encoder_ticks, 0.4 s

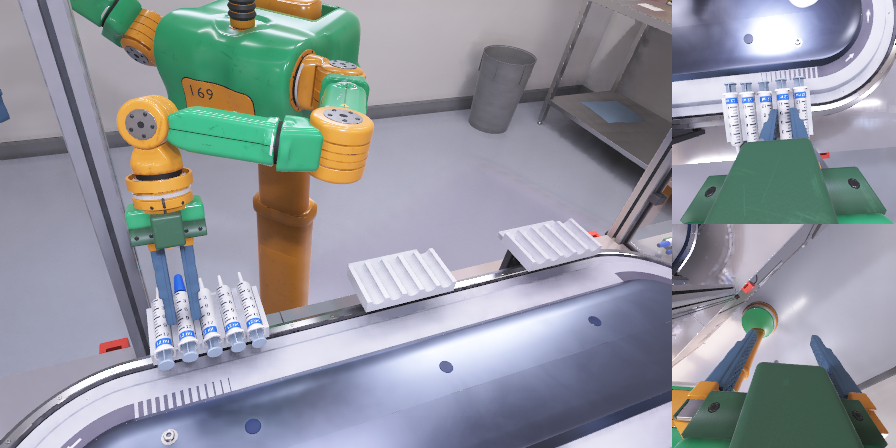R joints 150 46 -128 83 -54 105 -152, 349 -252 404, 0 0 -100, 0 -100 0, 80. L joints 100 29 -88 96 -102 102 -71, 435 149 277, 27 25 -93, 70 -71 1, 17. Torso joints 876. Camera 709 439 744, -72 -27 -65, -41 91 8
3752,2568,589,2988,1439,3237,317,80,3182,2375,1041,3140,885,3213,1240,17,876

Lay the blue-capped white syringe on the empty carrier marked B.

3751,2567,590,2987,1439,3236,317,80,3243,2456,1088,3212,953,3272,1227,15,877
